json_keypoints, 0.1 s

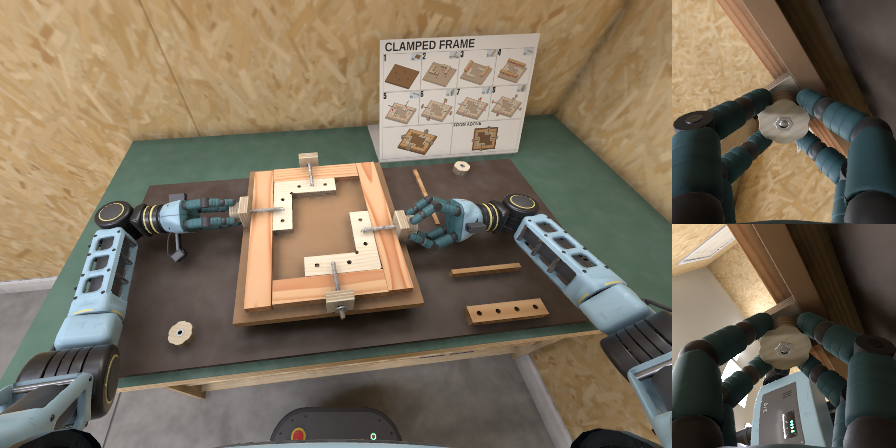R 473 -156 83, -12 99 0, -49 -6 -87, 17, tips 19 -15 130, 19 18 131, -19 18 131, -19 -16 131. L 505 217 83, 11 -99 0, 57 7 -82, 18, tips 19 17 130, 19 -17 131, -19 -17 130, -19 17 130. Base. Head 0 52. Camera 129 0 529, 61 0 -79, 0 -100 0
{"right": {"points": [488.1, -275.4, 82.9, 482.3, -155.2, 99.1, 464.1, -157.5, 67.1], "thumb": [18.8, -15.4, 130.3], "index": [18.6, 17.7, 130.7], "middle": [-18.6, 17.7, 131.0], "ring": [-18.6, -16.4, 130.8]}, "left": {"points": [491.4, 336.4, 82.9, 515.7, 218.4, 67.5, 494.4, 215.9, 98.3], "thumb": [18.7, 16.9, 130.2], "index": [18.6, -16.8, 130.6], "middle": [-18.6, -16.8, 130.4], "ring": [-18.6, 16.8, 130.4]}, "base": [0.0, 0.0, 0.000], "head": [-0.001, 0.907]}

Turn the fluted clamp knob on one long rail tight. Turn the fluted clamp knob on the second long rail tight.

{"right": {"points": [488.2, -275.5, 82.4, 480.1, -155.6, 98.5, 466.7, -157.3, 66.3], "thumb": [18.8, -15.9, 130.3], "index": [18.6, 18.2, 130.7], "middle": [-18.6, 18.2, 131.1], "ring": [-18.6, -16.9, 130.8]}, "left": {"points": [491.7, 336.3, 83.3, 513.5, 218.0, 67.3, 497.1, 216.1, 98.9], "thumb": [18.7, 17.5, 130.2], "index": [18.6, -17.3, 130.6], "middle": [-18.6, -17.3, 130.4], "ring": [-18.6, 17.4, 130.4]}, "base": [-0.1, -0.1, 0.000], "head": [0.001, 0.908]}
